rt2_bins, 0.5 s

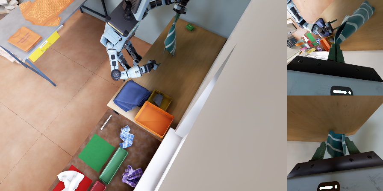R 480 -91 135, 8 83 -54, -99 10 0, 61. L 520 135 538, -5 -56 -82, 66 60 -45, 2. Base. Camera 960 -1039 1725, -23 32 -92, 85 53 -3

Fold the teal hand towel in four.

0 128 128 128 128 128 128 113 128 128 128 128 128 128 255 128 128 128
